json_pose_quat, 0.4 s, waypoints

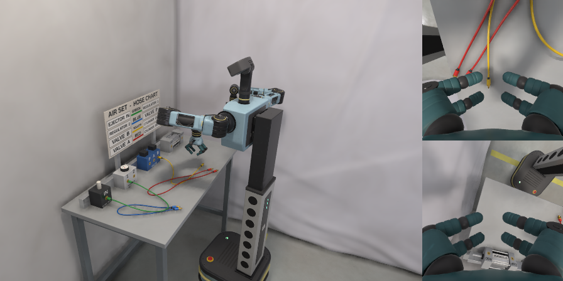R 319 -411 240, 0 0 -100, -50 87 0, 26, tips 19 -21 109, 19 22 109, -19 21 109, -19 -21 109. L 331 41 121, 1 0 -100, 99 16 1, 27, tips 18 21 109, 19 -21 109, -19 -21 109, -19 21 109. Base. Camera -570 1391 971, 46 -78 -42, -85 -52 4
{"right": {"position": [0.319, -0.411, 0.240], "rotation": [0.000, 0.257, -0.966, -0.001], "gripper": 0.026, "thumb": [0.019, -0.021, 0.109], "index": [0.019, 0.022, 0.109], "middle": [-0.019, 0.021, 0.109], "ring": [-0.019, -0.021, 0.109]}, "left": {"position": [0.331, 0.041, 0.121], "rotation": [0.004, 0.649, 0.761, 0.004], "gripper": 0.027, "thumb": [0.018, 0.021, 0.109], "index": [0.019, -0.021, 0.109], "middle": [-0.019, -0.021, 0.109], "ring": [-0.019, 0.021, 0.109]}, "base": [0.000, 0.000, 0.000]}

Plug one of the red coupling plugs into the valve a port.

{"right": {"thumb": [0.019, -0.022, 0.109], "index": [0.019, 0.021, 0.109]}, "left": {"position": [0.229, 0.007, 0.025], "rotation": [0.002, 0.828, 0.561, 0.002]}}
